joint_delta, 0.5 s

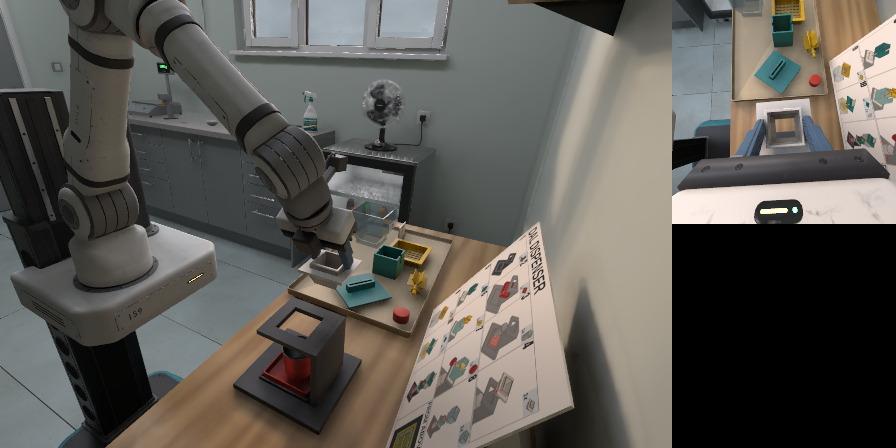R joints 2 20 107 37 60 -114, 553 102 1026, 0 53 -85, 100 2 1, 54. Torso joints 477. Base. Camera 791 -349 1322, -42 81 -42, 88 47 4

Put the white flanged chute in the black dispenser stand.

R599517511484521413490 B500500500
